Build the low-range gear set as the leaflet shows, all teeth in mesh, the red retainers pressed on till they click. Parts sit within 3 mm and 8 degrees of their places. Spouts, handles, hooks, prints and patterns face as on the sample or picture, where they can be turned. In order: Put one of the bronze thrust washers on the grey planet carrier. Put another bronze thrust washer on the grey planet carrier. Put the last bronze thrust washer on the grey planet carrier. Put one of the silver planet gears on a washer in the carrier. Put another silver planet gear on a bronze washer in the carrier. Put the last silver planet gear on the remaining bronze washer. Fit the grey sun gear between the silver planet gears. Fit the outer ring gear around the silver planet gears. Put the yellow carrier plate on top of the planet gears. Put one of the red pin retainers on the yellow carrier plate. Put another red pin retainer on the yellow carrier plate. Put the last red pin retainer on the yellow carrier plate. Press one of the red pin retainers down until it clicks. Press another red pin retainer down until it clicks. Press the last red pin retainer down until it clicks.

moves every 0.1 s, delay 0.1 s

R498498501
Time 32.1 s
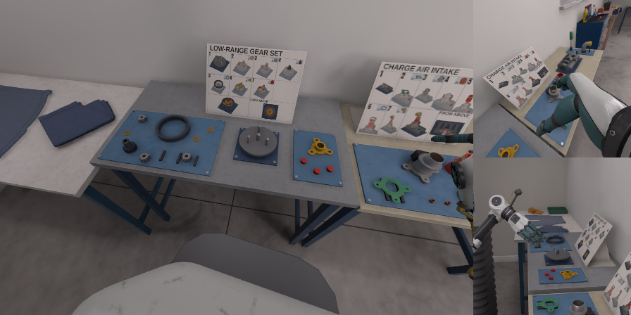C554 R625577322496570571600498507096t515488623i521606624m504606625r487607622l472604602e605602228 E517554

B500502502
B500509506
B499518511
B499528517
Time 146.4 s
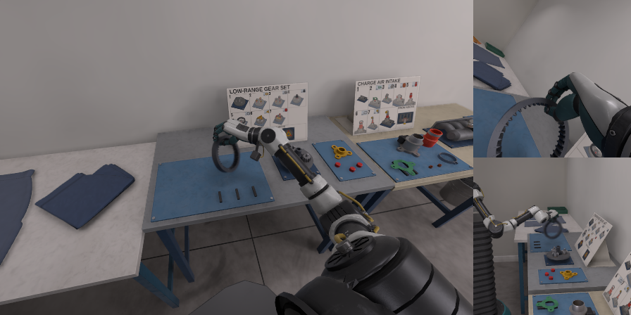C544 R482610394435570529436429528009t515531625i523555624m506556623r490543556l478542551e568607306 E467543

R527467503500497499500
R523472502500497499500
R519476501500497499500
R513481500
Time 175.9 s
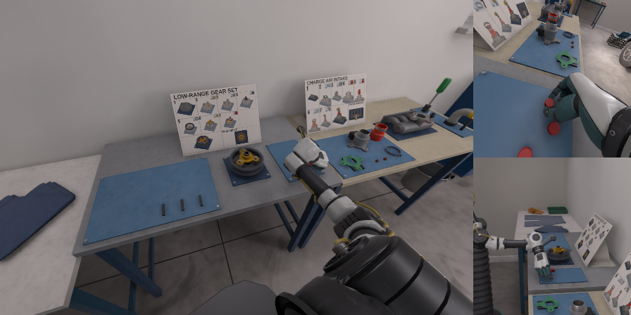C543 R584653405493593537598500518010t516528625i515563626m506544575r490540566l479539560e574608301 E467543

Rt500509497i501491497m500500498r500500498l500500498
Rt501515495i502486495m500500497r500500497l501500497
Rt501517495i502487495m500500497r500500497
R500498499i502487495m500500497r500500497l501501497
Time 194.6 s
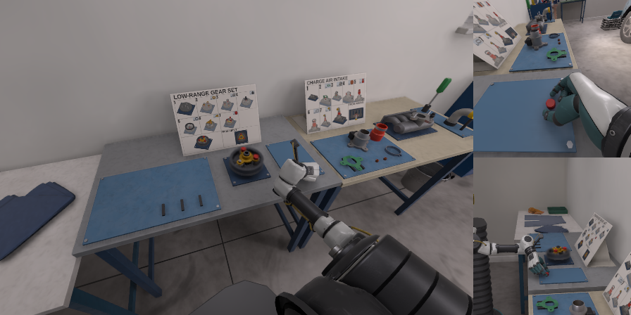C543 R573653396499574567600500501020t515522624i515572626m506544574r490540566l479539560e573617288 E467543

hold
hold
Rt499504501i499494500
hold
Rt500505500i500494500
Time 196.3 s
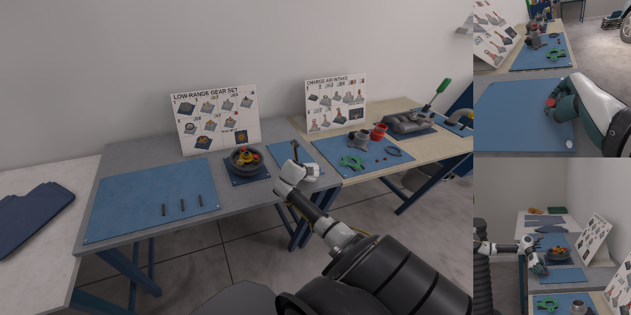C543 R573652396500574567600500501007t515530624i515562625m506544568r490540560l479540555e574616288 E467543

R499485500t501506499i501495499m500500497r500501498l500501498
R499492499
Rr500501499
Ri500493498r499502499
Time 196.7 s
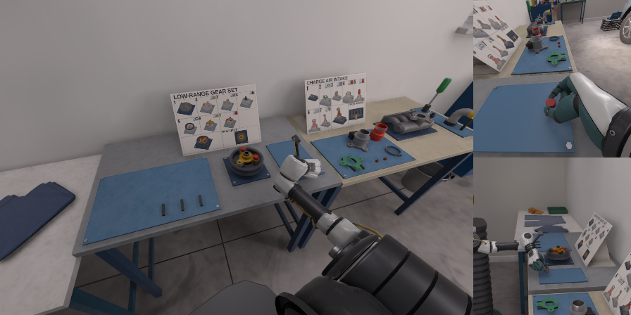C543 R573648397500574567600500501008t515530624i516563626m506544565r490541558l479541553e576615289 E467543

hold
R496493499
R490484499500501500500
R478477499500502500500
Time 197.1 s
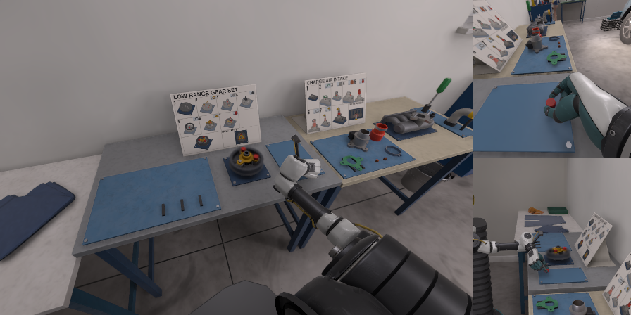C543 R572647396500574567600500501008t515530624i515562626m506544565r490542557l479541552e575615289 E467543

R463475499500503500500
R450478499500503500500
R443480499500504500500
R441483498500504500500t501507498
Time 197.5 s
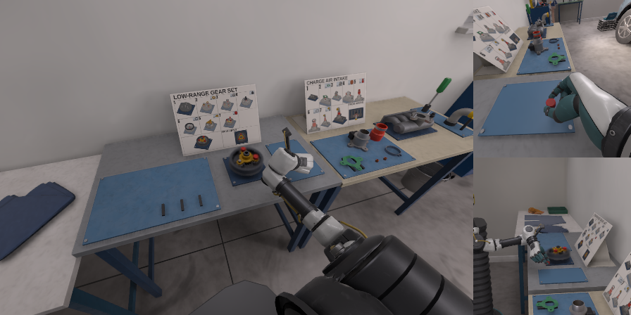C543 R559639396502574567600500497008t515530624i515562626m506544565r490542557l478541552e559621293 E467543

R440484498500504500500t502506498i501494498
R441485498500504500500
R441484498501504500500
R441484497501504500500t500506499
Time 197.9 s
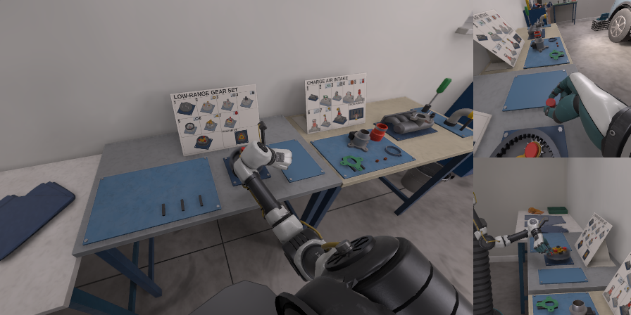C543 R540634395505575566600500492008t517530624i515562625m506544565r490542557l478541552e540624295 E467543

R441484497500504500500
R442487497500504500500
R445491498500504500500
R453499497500503500500
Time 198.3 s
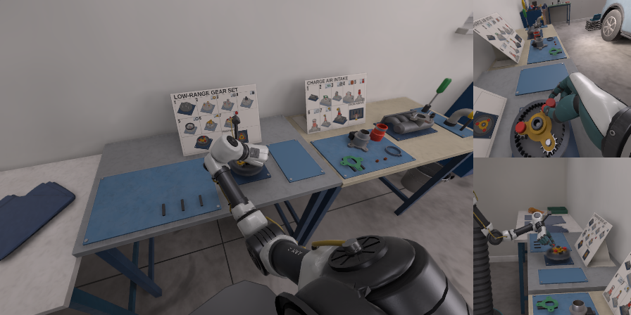C543 R518628395509575566599500487008t516530624i515562625m506544565r490542557l478541552e517621298 E467543

R464508498501502500500
R477513498
R489512498500501500500
R497508498
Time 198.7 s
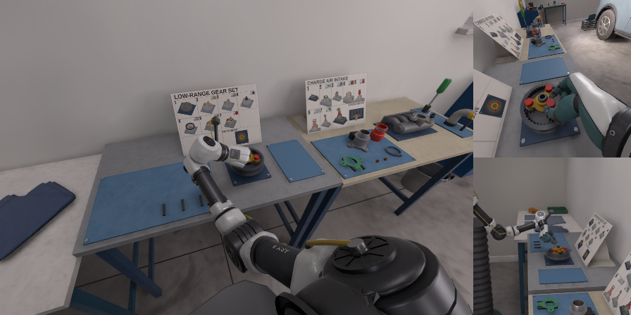C543 R503631394511574566599500483008t516530624i515562625m506544565r490542557l478541552e505617297 E467543

R499506499
R499503499
R499501499
R500499498
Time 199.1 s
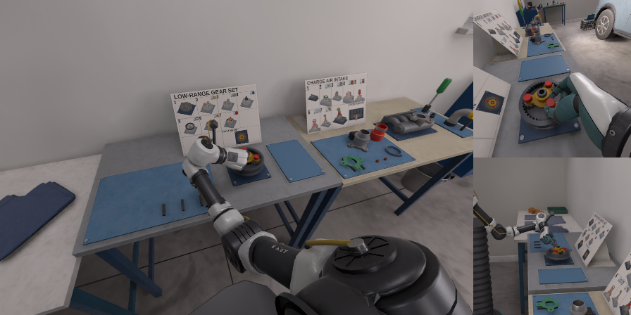C543 R503634394512575566598500483008t516530624i515562625m506544565r490542557l478541552e505617297 E467543

hold
hold
hold
hold
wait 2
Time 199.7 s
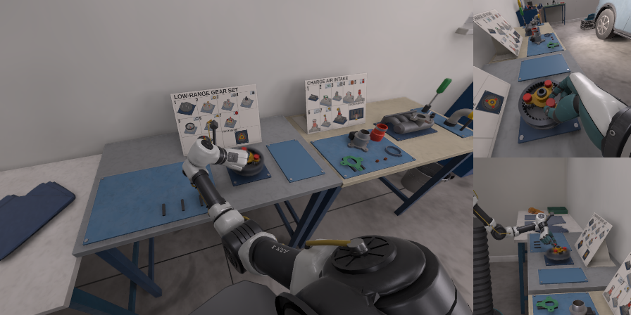C543 R503634394512575566599500483008t516530624i515562625m506544565r490542557l478541552e505617297 E467543

R500498498
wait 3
R500499498
R500500498
R500501498
R500502498
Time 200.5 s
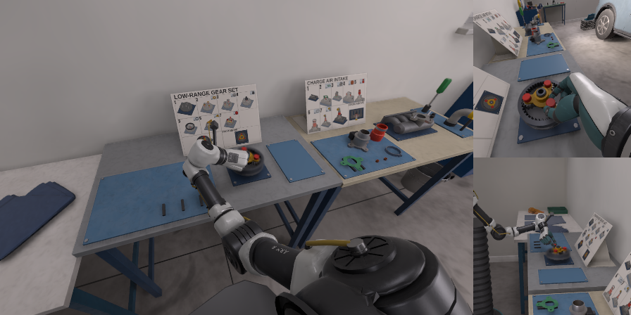C543 R503635394512575566599500483008t516530624i515562625m506544565r490542557l478541552e505617297 E467543

R500503498
R500503498
R500503499
R500503499
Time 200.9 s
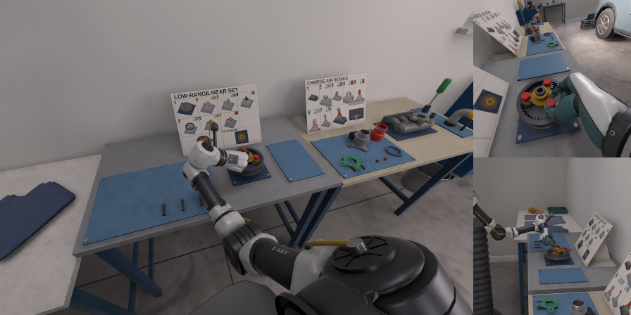C543 R503636394512575566599500483008t516530624i515562625m506544565r490542557l478541552e505618296 E467543

R500502499
hold
hold
hold
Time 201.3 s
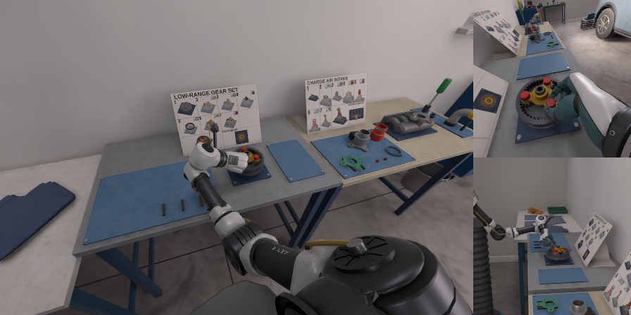C543 R503638394512575566599500483008t516530624i515562625m506544565r490542557l478541552e505618296 E467543

Rt500503499i500497499
R500497498t500501500i500499500
Rt500498500i500502500
Rt500496500i500504500
Rt500493500i500508500m500500502r500500502l500500502
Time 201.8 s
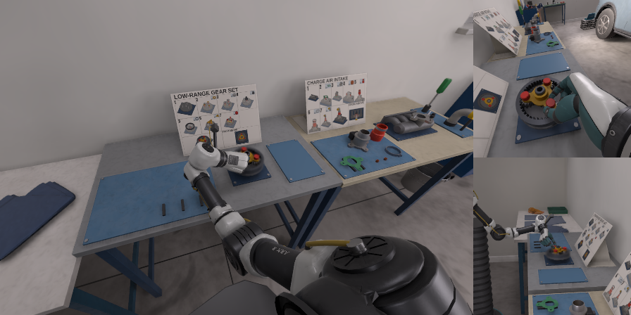C543 R503637394512575566599500483011t516528624i515564625m506544565r490542557l478541552e505618296 E467543

R499497499m500499505r500500503l500500503
R499492499t499497500m500500504r500500504l500499503
R499487499i500501500m500500506r500498505l500500503
R500482499l500500502
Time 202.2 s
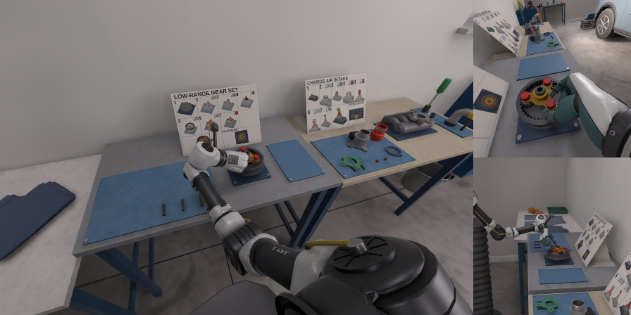C543 R503635394512575566598500483020t515522624i515571625m506543570r490541562l478540556e505618297 E467543

R500481499r500499503l500500502
R500485499m500500502r500500502
hold
hold
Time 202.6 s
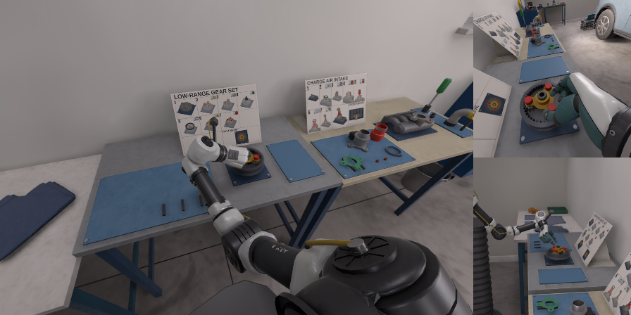C543 R503631394511575566599500483020t515522624i515571625m506543574r490540565l478540558e505617297 E467543

Rl501499501
hold
Rt504503500i500504500m500500501
Rt528516497i500521500m499501514r500499507l500500501
Rt548536485i501548490m497529545r499507532l500499513
Rt545553469i507555480m497582543r495547553l492521540
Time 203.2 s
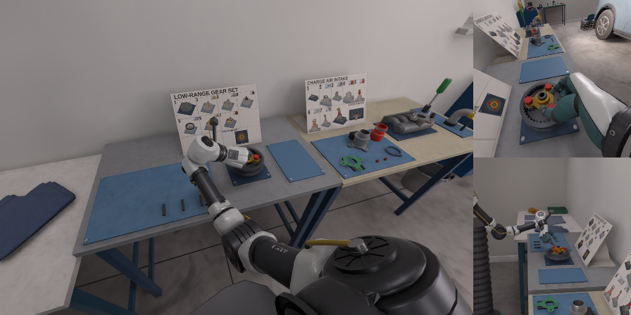C543 R503631394512575566599500483018t535531624i515586626m506543585r490539571l478539560e505617297 E467543

Rt518559458i511546474m499600512r494592531l483563537
Rt491548464i509525481m501572484r494589499l479576512
Rt488526479i505510490l489555489
Rt493507495i500498501m500505495l499516491
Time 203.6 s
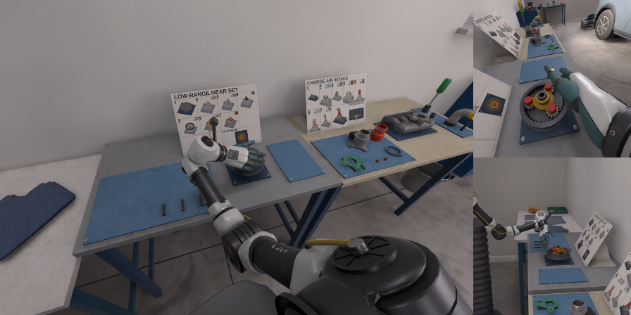C543 R503631394512575566599500483030t564599577i526642599m504645610r483632609l460607598e505617297 E467543

Rt499492507i494478518m499478513r501494504l501503497
Rt494478513i491448527m499431515r502455517l502482509
Rt482465512i493424518m502405480r505414497l510442505
Rt470458500i497439506m503428454r506417459l516428478
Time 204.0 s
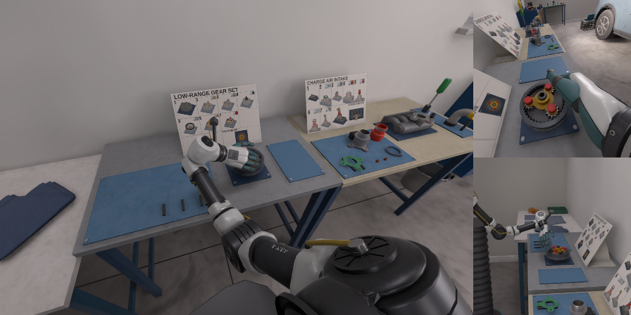C543 R503631394512575566599500483000t551581588i517585629m503573619r485586619l465588603e505617297 E467543

Rt471465493m503470457r505454447l513450460
Rt482479494i500491498l509484465
Rt491490498i500494498m500499494
Rt496496498i500496499m500500497l501500495
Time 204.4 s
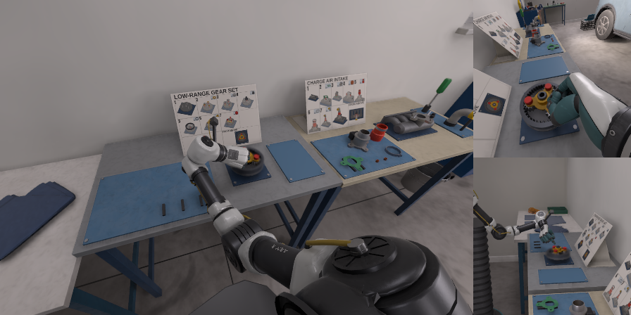C543 R503631394512575566599500483000t523546582i516552626m506543576r490540567l478538561e505617297 E467543

R500499498499499500500i501496499
R499501499497497499500
R499500499491493497500
R499496500484488494500
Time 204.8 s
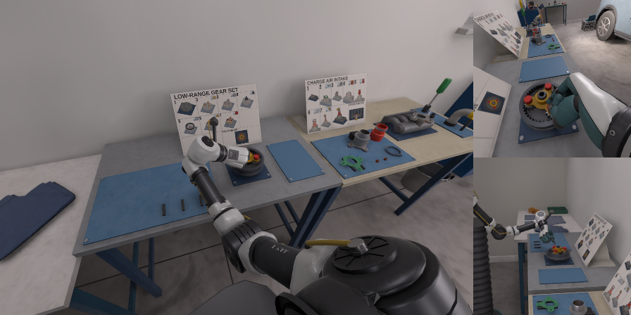C543 R503632394510577562599498487000t521544581i517548625m506544574r490540566l478539560e505617298 E467543

R499493500478484491500
R498494501476481488500
R497496501477480487500
R497498500480481486500
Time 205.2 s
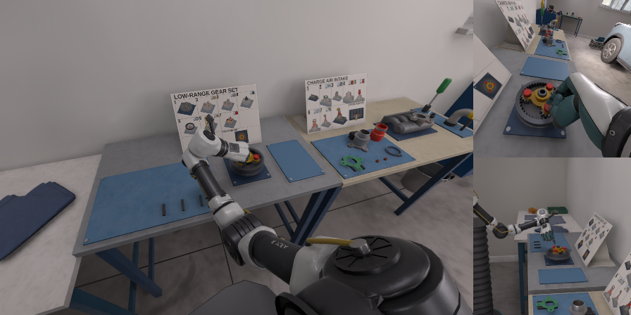C543 R503631394510590543599485508000t521544581i517548625m506544574r490540566l478539560e504615300 E467543

R497499500483483486500
R497501499486485487500
R497503499490488490500
R498505499494492494500
